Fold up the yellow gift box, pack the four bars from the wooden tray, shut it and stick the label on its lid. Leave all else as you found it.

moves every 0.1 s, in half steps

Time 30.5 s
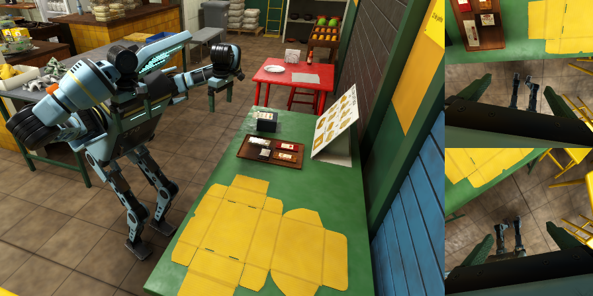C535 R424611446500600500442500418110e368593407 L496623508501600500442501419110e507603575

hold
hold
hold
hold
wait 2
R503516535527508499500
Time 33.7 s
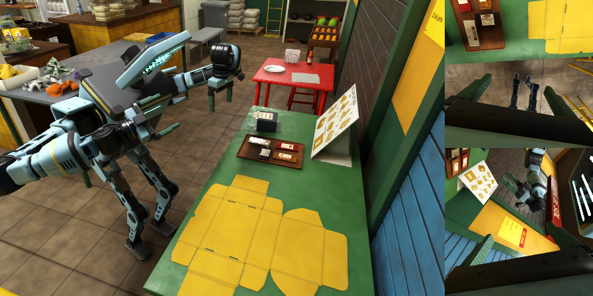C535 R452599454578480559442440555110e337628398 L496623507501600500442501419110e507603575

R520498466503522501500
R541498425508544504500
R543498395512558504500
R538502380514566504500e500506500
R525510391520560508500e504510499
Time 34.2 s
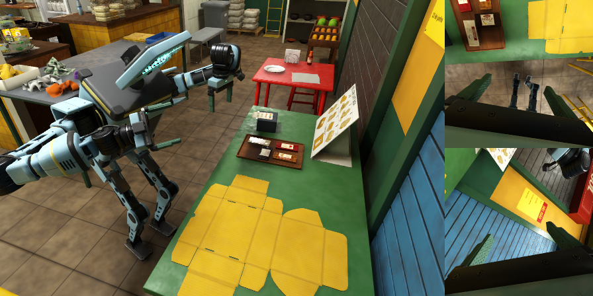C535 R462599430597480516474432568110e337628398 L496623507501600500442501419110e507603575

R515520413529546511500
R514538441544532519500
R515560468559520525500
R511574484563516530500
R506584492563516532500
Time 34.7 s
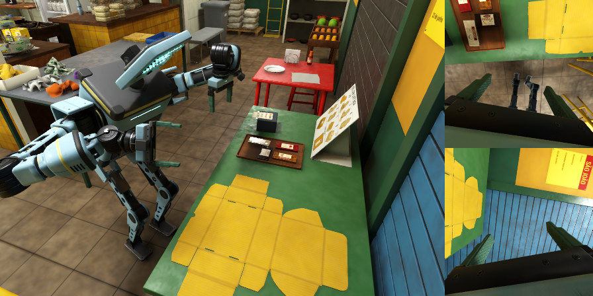C535 R466614418599504488508405531110e341629397 L496623507501600500442501419110e507603575

R499590503560516535500
R490596509559516539500e518490498
R482598521556516542500e511488496
R472600530553516546500
R461600540550516549500
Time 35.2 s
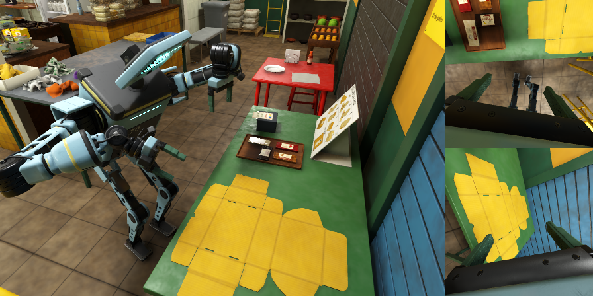C535 R461641423586550487546415476110e345627397 L496623507501600500442501419110e507603575

R451598548547514552500
R436592555544514555500
R425584561542512558500
R416572564537510561500e518490498
R409560564533506561500e519488500
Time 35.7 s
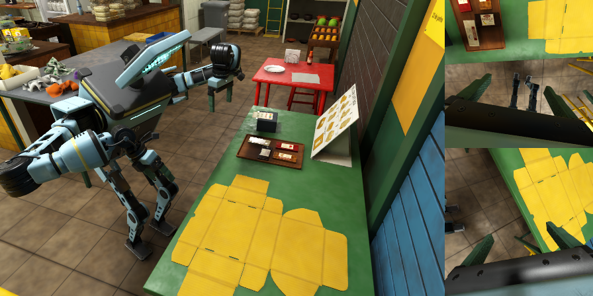C535 R441664439545589506576466445110e350627396 L496623507501600500442501419110e507603575

R419540554525504551500
R435526540518502541500
R465510522508500523500
R490502508503500508500
R500500500
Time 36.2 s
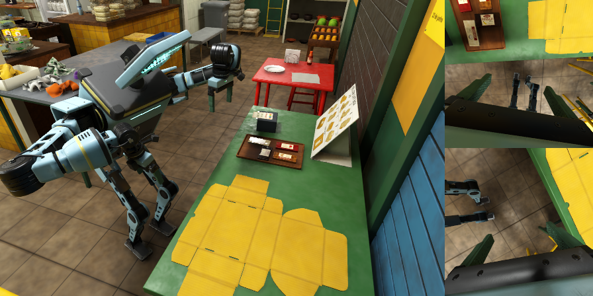C535 R430669446522596516581491441110e352626396 L496623508501600500442501419110e507603575

hold
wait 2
B501499501
B504496503
B508492505
B512487508
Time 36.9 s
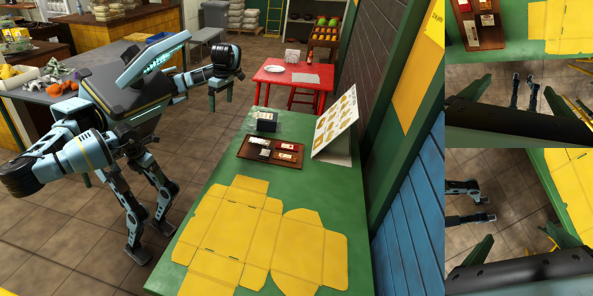C535 R431669445522596516581491442110e354626394 L497623507501600500443500418110e507603574

B516482511
B519479513
B522476515
B525472517
B528469520
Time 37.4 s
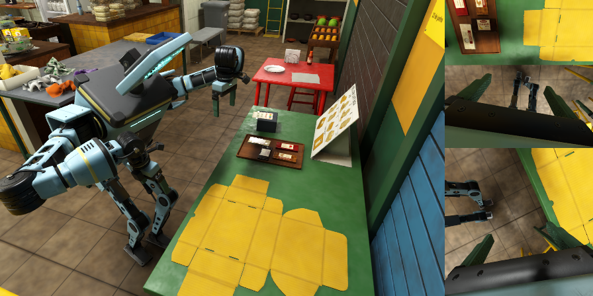C535 R438669431521596517584491446110e364626376 L500623497501600500447500415110e507603564

B531467521
B532466522
B533465522
B534464523
B534464523
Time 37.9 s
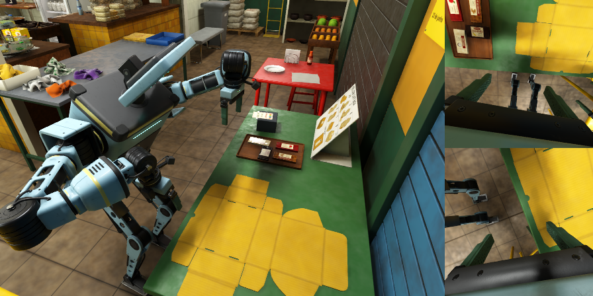C535 R451669411520596519588491454110e382626350 L508623481501600500454500411110e509603549

B533464523
B532465522
B531467521
B530468520
B527471519
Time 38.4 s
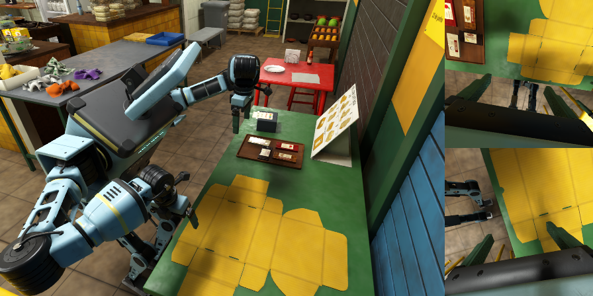C535 R466669392518596520592491461110e402626326 L517623467501600500462501408110e512603535

B525474517
B522477515
B518480512
B514484510
B510489507
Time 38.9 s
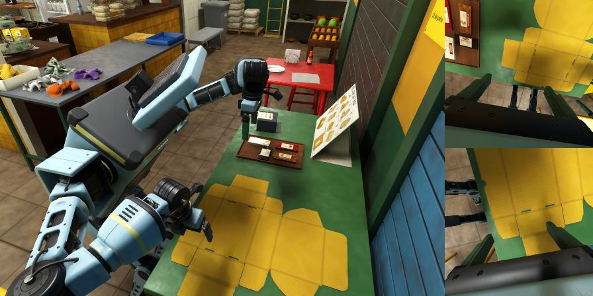C535 R476669381517596521594491466110e416626311 L522623458500600500467501406110e514603526

B506493505
hold
hold
hold
hold
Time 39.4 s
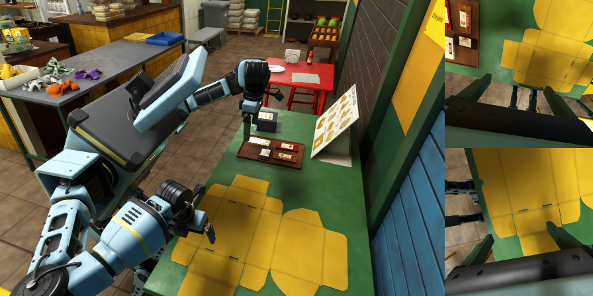C535 R478669379517596521594491467110e418626309 L523623457501600500468501405110e515603525

hold
R498506516498500502460 L501530476492518496460e500504506
R495512534494500502460 L501560454484538492460e500506510
R495516546490500502464 L502576444482548493460e504516508
R494516554490502504500 L502580438480552491461
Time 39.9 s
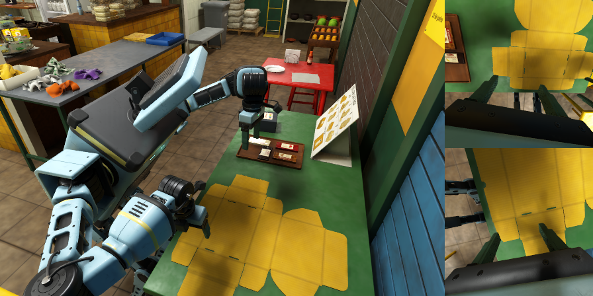C535 R477671385515597517594491467073e426626311 L524634449504600491447494416076e515605526

R494518558490502506500 L500584434478554491500
R494520558490500504500 L498584434476552491500
R494520560490500504500 L498582434476552489500
R492520560490500506500 L498582434478554489500
R492520558490500504500e574490558 L498582434478554491500
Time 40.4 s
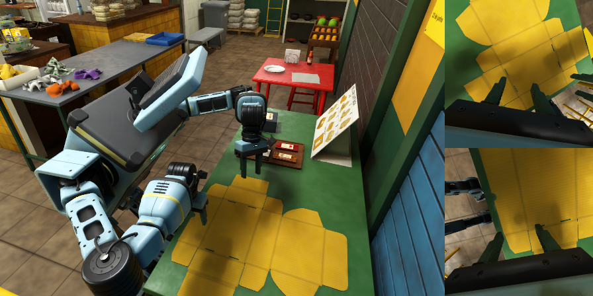C535 R475676400511599509594493467066e447624323 L524654432504596471414488450052e520622522

R494522558490500504500e570490560 L498584436478554491500
R495528554490500504500 L498582436478552489500
R495538548492502504500 L496582436478552491500
R497544534494502504500 L496580436478552491500
R501548520496500502500 L496580438478552491500
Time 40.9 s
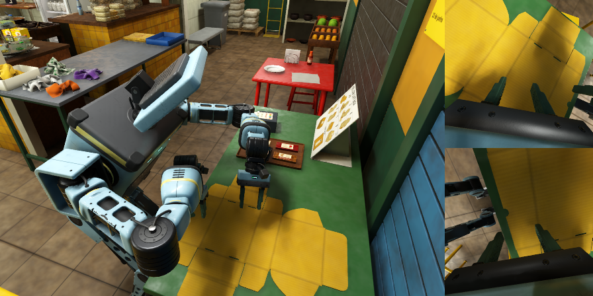C535 R473686415506600499594494467066e463626339 L523680413491587452400493506052e520641515

R502542508 L497568446480544491500
R502532502 L497554458484534492500
R502518500 L497530478490520496500
L500510494
hold
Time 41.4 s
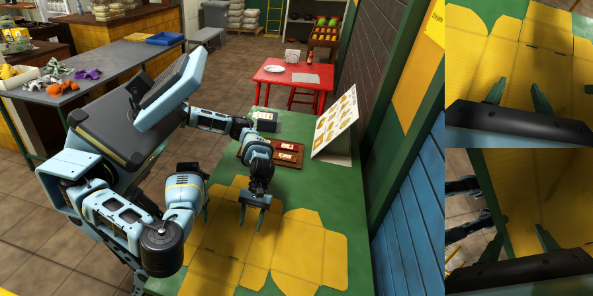C535 R473693416506600498594494467066e464631340 L523691404481582445406500533052e519651509

hold
R500514500 L500516500
R500530500 L500532502
R502536498 L498540502502500500500e498512502
R502532498e502514502 L498538502e498510500
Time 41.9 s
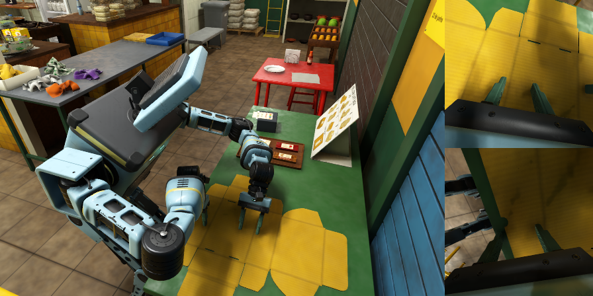C535 R473698416506600498594494467066e464634340 L523697404481582446405500533051e518653509

R500524500 L498526502
L498528502502500500500
hold
hold
R506512496 L496526502
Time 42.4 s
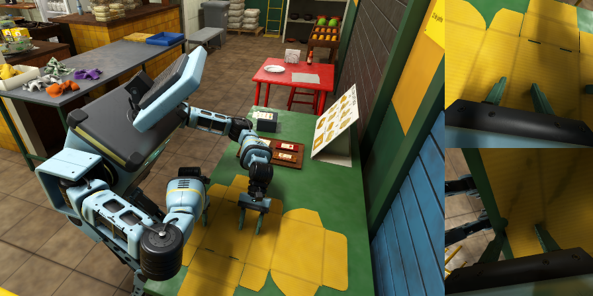C535 R473698416504600499594496467065e464633340 L523697404481581444405501533051e518654510

R512504496 L494526502
R518502494 L490526504
R522502491 L488526504
R518502492498500496500 L488526504
R514500494
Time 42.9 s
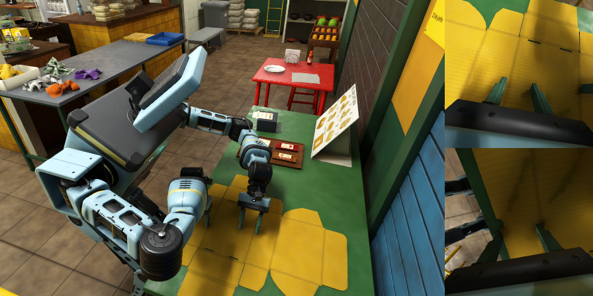C535 R475698416504600499595496468069e464633340 L522697404482581444405501532049e518654510

R514492494
R516482494
R518468492498500496506
R522458491
R532452489502500494500
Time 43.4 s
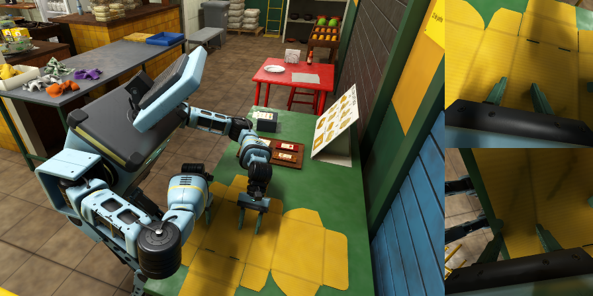C535 R476692415503600499595496468069e463630339 L522697405482581444405501532049e518654511

R544448485506500492500
R557448478514502490500
R569458474524500485500
R579474472531500481500e449510447
R583492470533500479500
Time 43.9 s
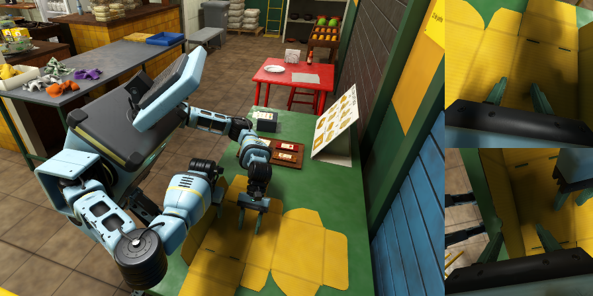C535 R488678411508598517595498468069e455627329 L522697405482581444405501532049e518654510

R583516470529500479500
R575534472524498483500
R559548478516498488500
R542552485508500492500
R518542494 L492526502
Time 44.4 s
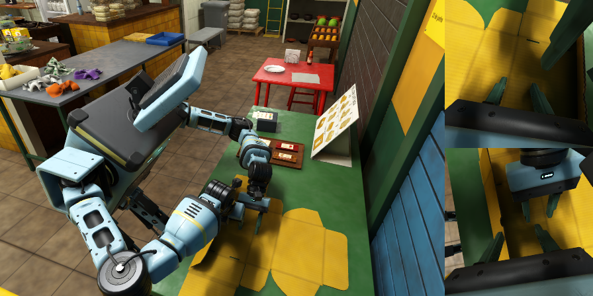C535 R506682405517591538595496468066e448637324 L522697405482581444405501532049e518653511

R508516498500500496500
R504504498500500496500
hold
hold
R486486506496500498486
